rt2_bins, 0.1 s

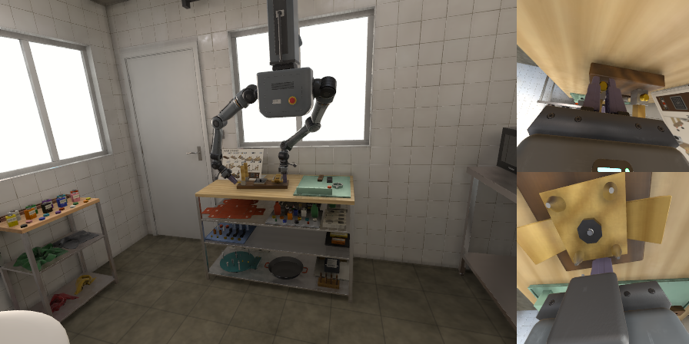R 302 104 44, 0 0 -100, 99 14 0, 0. L 194 492 56, 9 -68 -73, 99 13 1, 15. Base. Camera -1673 -372 655, 91 32 -25, 32 -95 -7

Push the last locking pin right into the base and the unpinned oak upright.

0 128 128 128 128 128 128 255 129 126 128 128 128 128 255 128 128 128
